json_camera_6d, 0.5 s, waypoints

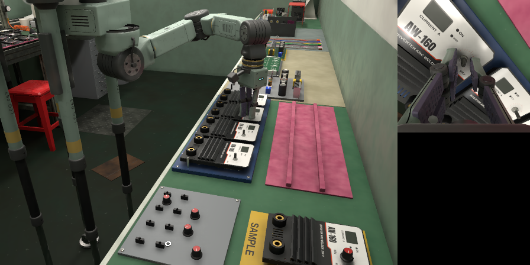R 159 -64 1042, 0 89 45, 52 39 -76, 17. Base. Camera 1264, 0 -89 -45
{"arm": {"position": [0.159, -0.064, 1.042], "rotation": [0.857, -0.235, 0.459, 0.516, 0.387, -0.764], "gripper": 0.017}, "base": [0.000, 0.000, 0.000]}

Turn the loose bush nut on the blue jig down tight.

{"arm": {"position": [0.166, -0.063, 1.040], "rotation": [-0.150, -0.448, 0.881, 0.989, -0.072, 0.131], "gripper": 0.017}, "base": [0.000, 0.000, 0.000]}
